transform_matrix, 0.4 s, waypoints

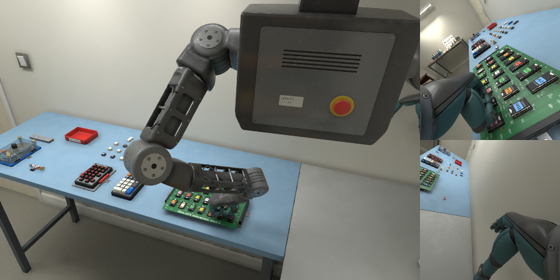R 353 -382 307, 1 -1 -100, 64 77 0, 96, tips 15 -12 123, 21 106 124, 4 106 125, -13 107 122. L 40 207 21, 0 0 -100, -10 -99 0, 0, tips 17 -36 105, 20 -50 103, 6 -44 69, -10 -40 61. Base. Camera -721 81 803, 83 19 -52, 23 -97 1
right matrix: -0.765 0.643 0.010 0.353 0.643 0.766 -0.006 -0.382 -0.011 0.002 -1.000 0.307; gripper: 0.096; thumb: 0.015 -0.012 0.123; index: 0.021 0.106 0.124; middle: 0.004 0.106 0.125; ring: -0.013 0.107 0.122
left matrix: 0.995 -0.101 0.004 0.040 -0.101 -0.995 -0.001 0.207 0.004 0.001 -1.000 0.021; gripper: 0.000; thumb: 0.017 -0.036 0.105; index: 0.020 -0.050 0.103; middle: 0.006 -0.044 0.069; ring: -0.010 -0.040 0.061
base: 0.000 0.000 0.000

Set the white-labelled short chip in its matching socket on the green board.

right matrix: -0.765 0.643 0.010 0.352 0.643 0.766 -0.005 -0.382 -0.011 0.002 -1.000 0.308
left matrix: 0.994 -0.105 -0.001 0.041 -0.105 -0.994 0.001 0.208 -0.001 -0.001 -1.000 0.052; gripper: 0.012; thumb: 0.018 -0.028 0.106; index: 0.017 -0.067 0.108; middle: 0.006 -0.043 0.073; ring: -0.010 -0.040 0.066
